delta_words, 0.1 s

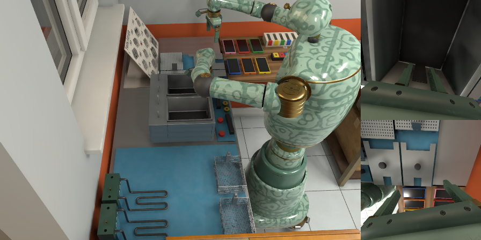R 169 1034 1558, 0 100 0, -30 0 95, 110. L 108 1123 1197, 0 100 0, -3 0 100, 40. Base. Camera 1226, -1 75 66, 100 1 0

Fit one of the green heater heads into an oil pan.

R right 0 L right 1 up 5 tipaway 0 B500500500
